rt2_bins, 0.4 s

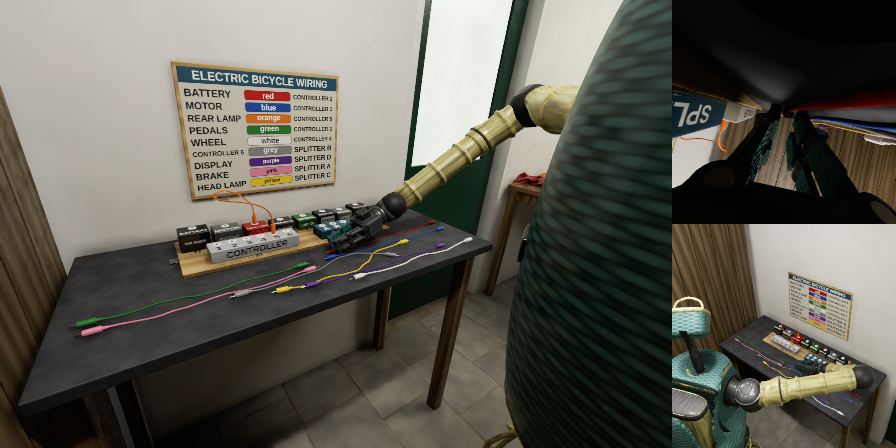R 654 -271 30, 31 89 -34, -95 32 0, 19. Base. Camera 194 378 408, 54 -75 -37, -80 -59 3

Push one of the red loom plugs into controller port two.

0 128 128 128 128 128 128 255 128 128 128
